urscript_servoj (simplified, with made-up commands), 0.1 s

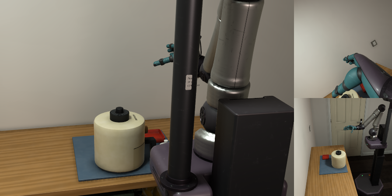R joints 7 -12 -3 152 -29 -53 87, 431 61 482, 65 72 -22, 76 -59 28, 96, tips 15 -12 123, 21 106 124, 4 106 125, -13 107 122, -28 104 102. Torso joints 882. Base. Camera -793 412 778, 92 -22 -33, -23 -97 3
servoj([0.1218, -0.2090, -0.0538, 2.6450, -0.5112, -0.9171, 1.5153])
rq_move(0)
set_thumb([0.015, -0.012, 0.123])
set_index([0.021, 0.106, 0.124])
set_middle([0.004, 0.106, 0.125])
set_ring([-0.013, 0.107, 0.122])
set_little([-0.028, 0.104, 0.102])
set_torso([0.882])
set_base([0.000, 0.000, 0.0000])

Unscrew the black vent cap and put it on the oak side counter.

servoj([0.1205, -0.2145, -0.0538, 2.6440, -0.5118, -0.9111, 1.5175])
set_base([-0.001, 0.001, 0.0041])
